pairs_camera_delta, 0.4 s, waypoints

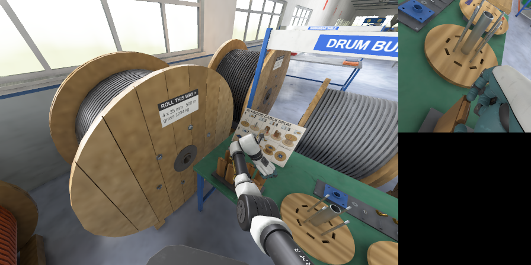R 344 219 714, 12 69 72, 73 43 -53, 21, tips 17 22 106, 17 72 108, 6 43 74, -10 40 66, -22 39 60. Base. Head 12 39. Camera 1564, 0 -78 -63

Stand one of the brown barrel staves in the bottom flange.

position x=+0 y=+1 z=+1 rotation rx=-0.1 ry=-0.1 rz=+0.0 grip=-8 thumb thumb_x=+1 thumb_y=+5 thumb_z=+0 index index_x=+1 index_y=-5 index_z=+0 middle middle_x=+0 middle_y=+0 middle_z=-1 ring ring_x=+0 ring_y=+0 ring_z=+0 little little_x=+1 little_y=+0 little_z=+0 | base forward=+0 left=+0 turn_left=+0.0
